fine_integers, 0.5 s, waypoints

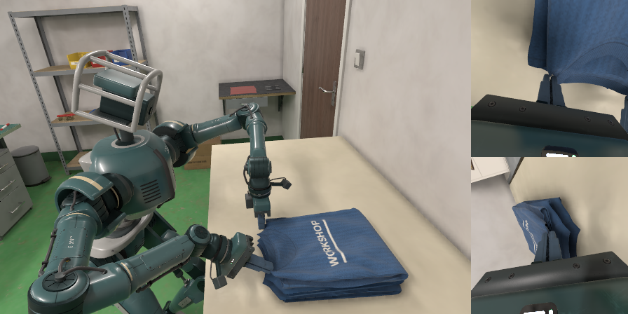R 510 -125 868, 78 34 -53, -48 -21 -85, 2. L 447 41 864, 1 2 -100, 38 -92 -1, 2. Base. Camera 654 -660 1467, -33 83 -44, 94 35 -6
51014,-12468,86758,-18447,12091,-6743,225,44696,4139,86374,-30644,-6072,-245,195,0,0,0

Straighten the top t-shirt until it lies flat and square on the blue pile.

50828,-12036,86756,-18526,12120,-6741,0,44456,4863,87607,-30639,-6115,-158,0,-10,56,1
